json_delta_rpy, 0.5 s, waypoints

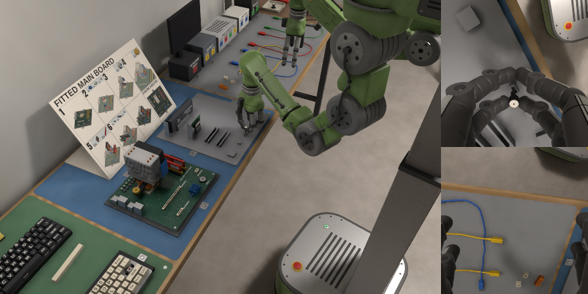R 479 -237 159, 0 0 -100, -34 94 0, 126, tips 18 -74 147, 18 74 147, -18 74 147, -18 -74 147. L 439 92 40, 0 -1 -100, -95 32 -1, 0, tips 18 7 146, 18 -6 146, -18 -12 147, -18 12 147. Base. Camera -148 957 930, 46 -56 -69, -78 -63 -2

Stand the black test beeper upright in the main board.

{"left": {"position": {"x": -0.2, "y": 0.0, "z": 12.5}, "rotation": {"roll": 0.0, "pitch": 0.1, "yaw": 0.0}, "thumb": {"thumb_x": 0.0, "thumb_y": -2.0, "thumb_z": -0.8}, "index": {"index_x": 0.0, "index_y": 4.0, "index_z": -1.7}, "middle": {"middle_x": 0.0, "middle_y": 5.9, "middle_z": -2.2}, "ring": {"ring_x": 0.0, "ring_y": -5.7, "ring_z": -2.1}}}
